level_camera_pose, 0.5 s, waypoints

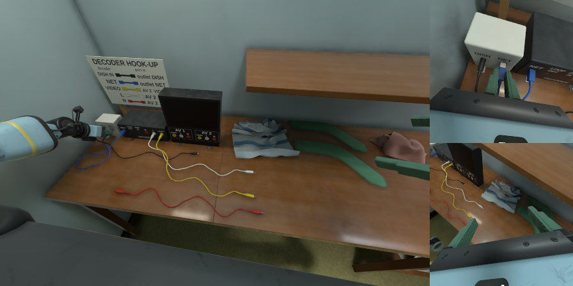R 352 198 189, -29 60 74, 75 -34 57, 110. L -535 499 541, 9 72 68, 99 0 -13, 14. Base. Head 9 47. Camera 563, 0 73 68, 100 0 0
R588550297471560574575466557110 L366625385509572568599500487014 B500500500 E500500

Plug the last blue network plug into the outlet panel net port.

L367625389508572569599500488000
